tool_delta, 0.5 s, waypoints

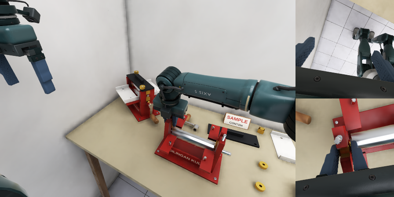R 90 382 418, 13 97 21, 86 -1 -50, 24. L -275 151 294, 0 100 0, 94 0 -33, 110. Base. Head 19 33. Camera 528, 0 55 84, 100 0 0

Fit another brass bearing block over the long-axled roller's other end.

R495500517500500500477 L500500500 B500500500
